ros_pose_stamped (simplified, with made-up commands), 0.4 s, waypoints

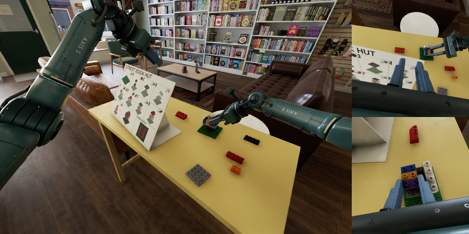R 666 -157 76, 41 60 -68, 82 -57 0, 30. L 640 84 341, 50 -50 -71, -72 -70 -1, 22. Base. Camera 118 2 451, 84 2 -55, 3 -100 0
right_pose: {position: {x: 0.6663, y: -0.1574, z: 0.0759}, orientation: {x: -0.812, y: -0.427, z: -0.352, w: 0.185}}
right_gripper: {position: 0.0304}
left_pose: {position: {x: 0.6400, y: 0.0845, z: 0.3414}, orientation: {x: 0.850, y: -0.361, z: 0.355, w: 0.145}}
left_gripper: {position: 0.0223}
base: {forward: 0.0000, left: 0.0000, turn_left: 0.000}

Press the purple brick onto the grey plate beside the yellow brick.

right_pose: {position: {x: 0.6663, y: -0.1574, z: 0.0749}, orientation: {x: -0.812, y: -0.427, z: -0.352, w: 0.186}}
right_gripper: {position: 0.0454}
left_pose: {position: {x: 0.6404, y: 0.0846, z: 0.3413}, orientation: {x: 0.850, y: -0.361, z: 0.355, w: 0.145}}
